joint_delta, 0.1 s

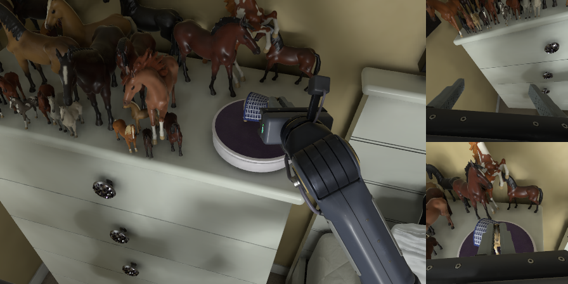R joints 39 51 124 87 81 -74 33, 552 -152 1377, 89 36 -29, 36 -93 -5, 9. L joints 90 -52 -19 112 50 93 71, 148 378 1293, 81 29 -50, 8 -92 -39, 110. Torso joints 522. Camera 18 -160 1790, 68 17 -71, 27 -96 3

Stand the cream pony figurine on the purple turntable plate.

R502507494504494509500498
